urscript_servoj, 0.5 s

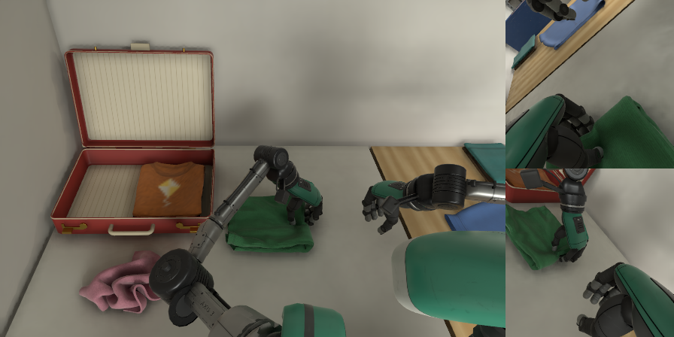R joints 136 28 -100 114 83 -62 60, 487 58 136, 1 0 -100, 85 53 1, 24, tips 15 28 124, 21 67 126, 4 66 125, -13 67 122, -27 69 110. L joints 72 50 -42 91 92 -86 -47, 566 214 19, -1 7 -100, -20 98 7, 21, tips 15 -26 125, 21 -62 126, 4 -63 126, -12 -65 122, -27 -66 109. Torso joints 124. Base. Camera -128 254 769, 76 10 -65, 16 -99 4
servoj([2.3820, 0.4837, -1.7538, 1.9818, 1.4535, -1.0737, 1.0505]) # right
rq_move(192) # right
set_thumb([0.015, 0.028, 0.124]) # right
set_index([0.021, 0.067, 0.126]) # right
set_middle([0.004, 0.066, 0.125]) # right
set_ring([-0.013, 0.067, 0.122]) # right
set_little([-0.027, 0.069, 0.110]) # right
servoj([1.2566, 0.8728, -0.7398, 1.5969, 1.6060, -1.5005, -0.8143]) # left
rq_move(200) # left
set_thumb([0.015, -0.026, 0.125]) # left
set_index([0.021, -0.062, 0.126]) # left
set_middle([0.004, -0.063, 0.126]) # left
set_ring([-0.012, -0.065, 0.122]) # left
set_little([-0.027, -0.066, 0.109]) # left
set_torso([0.124])
set_base([0.000, 0.000, 0.0000])

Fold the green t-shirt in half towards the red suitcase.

servoj([2.3822, 0.4823, -1.7532, 1.9791, 1.4548, -1.0742, 1.0488]) # right
rq_move(191) # right
set_thumb([0.015, 0.027, 0.125]) # right
set_ring([-0.013, 0.066, 0.122]) # right
set_little([-0.027, 0.068, 0.110]) # right
servoj([1.2425, 0.8846, -0.7302, 1.5881, 1.6211, -1.4964, -0.8350]) # left
rq_move(231) # left
set_thumb([0.015, -0.029, 0.124]) # left
set_index([0.021, -0.051, 0.125]) # left
set_middle([0.004, -0.053, 0.125]) # left
set_ring([-0.012, -0.055, 0.122]) # left
set_little([-0.027, -0.058, 0.109]) # left
set_base([0.000, 0.000, -0.0006])
